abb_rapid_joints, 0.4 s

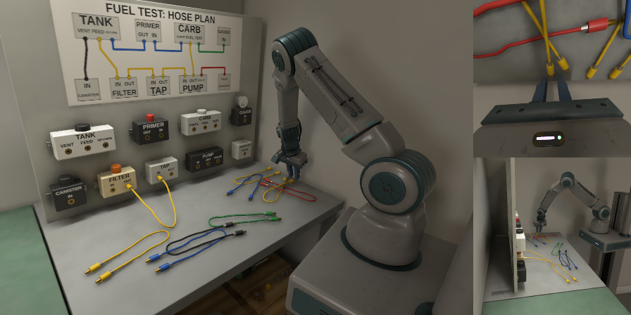R joints 8 48 -34 109 16 19 51, 452 -356 29, -3 -38 -93, 100 -9 0, 20. Torso joints 599. Camera 2 610 509, 57 -73 -37, -78 -63 4
MoveAbsJ [7.9,48.0,-34.3,109.4,15.6,18.5,50.6], vmax, fine, tool0;
g_MoveTo 20.4;
Set_torso [599.1];

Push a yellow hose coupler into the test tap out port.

MoveAbsJ [8.8,49.2,-33.5,108.8,16.1,18.1,50.5], vmax, fine, tool0;
